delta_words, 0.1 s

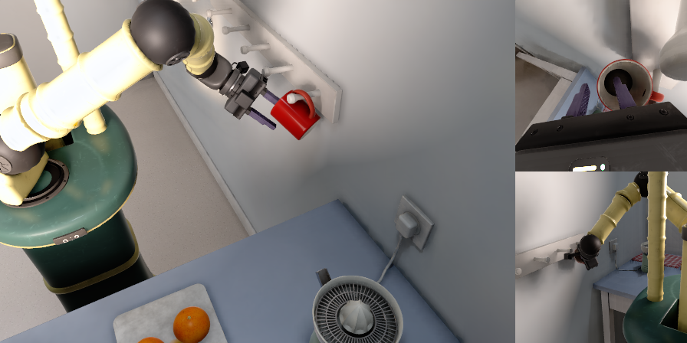R 31 629 813, 79 58 -21, 61 -78 13, 44. Camera 831, -2 71 71, 100 3 0

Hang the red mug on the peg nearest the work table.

R left 13 up 9 away 5
